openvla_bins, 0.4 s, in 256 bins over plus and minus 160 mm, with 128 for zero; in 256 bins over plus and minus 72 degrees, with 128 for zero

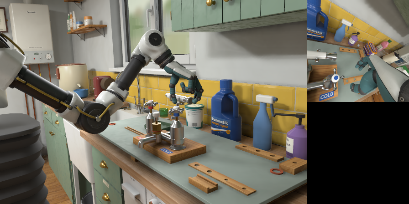R 108 -8 898, 4 98 18, 100 -2 -8, 50, tips 15 14 124, 24 79 125, 7 79 125, -10 40 66, -21 39 60. Base. Camera 416, -4 -98 -18

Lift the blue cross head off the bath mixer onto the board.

114 130 163 128 140 130 133 128 128 128 128 128 128 128 128 128 128 128 128 128 128 128 128 128 128
